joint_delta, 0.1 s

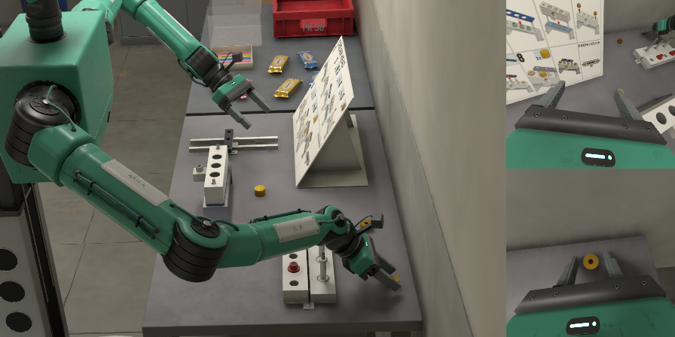R joints 65 33 -92 77 28 -45 -110, 783 -201 25, 70 3 -71, 5 -100 0, 50. L joints 37 92 -68 131 -150 17 47, 482 349 159, 69 -40 -60, -50 -86 1, 96. Torso joints 706. Base. Camera 558 -1699 1195, -4 86 -51, 100 2 -5

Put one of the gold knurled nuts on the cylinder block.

R496498500494496504502500 B500500500
